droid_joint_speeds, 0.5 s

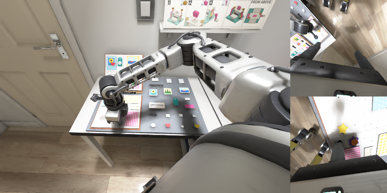R joints 85 33 -107 107 -100 72 24, 395 -108 838, 0 0 -100, 79 -62 0, 0. L joints 144 26 -112 89 -43 97 -124, 389 110 1228, 0 0 -100, 0 100 0, 110. Torso joints 413. Base. Head -35 46. Camera 106 -46 1287, 57 -40 -72, -57 -82 0

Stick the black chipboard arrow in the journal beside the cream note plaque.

[0.07, 0.51, -0.04, 0.35, -0.05, 0.01, -0.18, 0.68, 0.00, 0.00, 0.00, 0.00, 0.00, 0.00, 0.00, 0.00, 0.000, 0.000, 0.000, 0.000, 0.00, 0.00]
